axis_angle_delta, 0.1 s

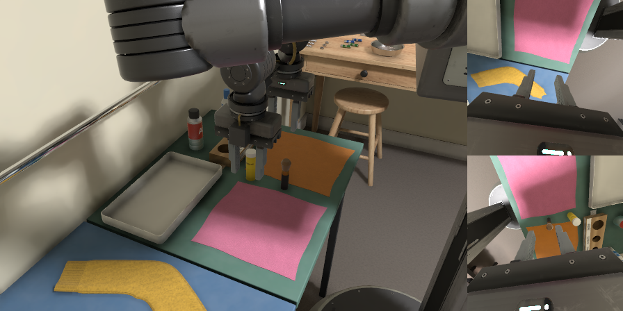R 371 7 234, 0 0 -100, 99 -10 0, 40. L 392 201 234, 0 0 -100, -99 11 0, 40. Base. Camera 198 786 685, 29 -77 -56, -94 -34 -1

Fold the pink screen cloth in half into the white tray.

right position: 0.0 0.0 -0.5
left position: 0.0 0.0 -0.5; rotation: 0.02 -0.45 0.89 0.1
base: 0.0 0.0 0.0
